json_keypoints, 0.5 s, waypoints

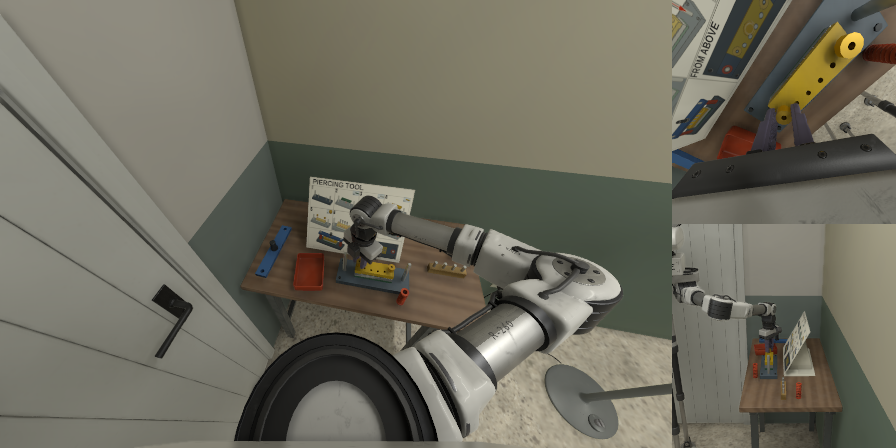R 637 -74 88, 0 0 -100, -75 -66 0, 20. Base. Head 0 49. Camera 248 0 712, 66 0 -75, 0 -100 0
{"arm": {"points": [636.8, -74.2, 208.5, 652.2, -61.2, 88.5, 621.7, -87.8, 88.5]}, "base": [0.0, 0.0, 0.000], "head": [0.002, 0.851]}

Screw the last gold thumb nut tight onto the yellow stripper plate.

{"arm": {"points": [636.4, -74.3, 208.9, 652.7, -79.9, 89.0, 620.8, -69.6, 88.9]}, "base": [-0.1, 0.1, 0.000]}
